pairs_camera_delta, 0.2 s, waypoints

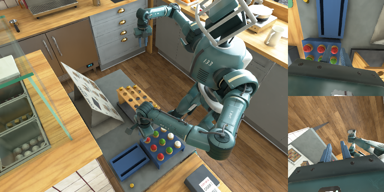R -7 -350 1262, 0 64 77, 95 -24 19, 29. L -8 199 915, -6 66 74, -45 -68 57, 29. Base. Camera 966, -1 -64 -77

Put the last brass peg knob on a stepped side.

R: position x=+0 y=+0 z=+0 | L: position x=-12 y=+48 z=-17 rotation rx=-0.8 ry=-3.0 rz=-1.4 | base forward=+0 left=+0 turn_left=+0.0
